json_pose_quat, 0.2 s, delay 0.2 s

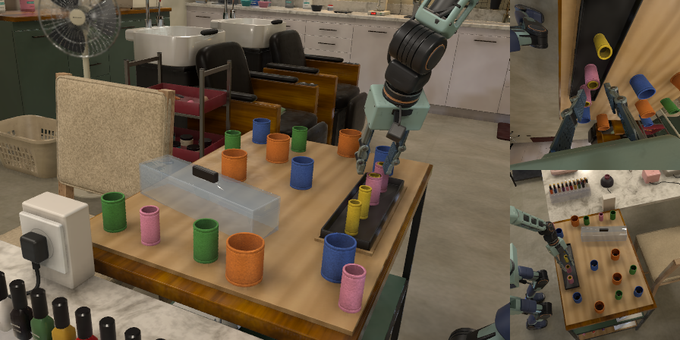R 403 -48 100, 22 -40 -89, 87 49 -1, 44. Base. Camera 231 885 443, 40 -84 -37, -90 -44 4
{"arm": {"position": [0.403, -0.048, 0.100], "rotation": [0.201, 0.489, 0.840, -0.123], "gripper": 0.044}, "base": [0.000, 0.000, 0.000]}

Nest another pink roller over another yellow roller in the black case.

{"arm": {"position": [0.437, -0.009, 0.116], "rotation": [0.207, 0.457, 0.858, -0.114]}}
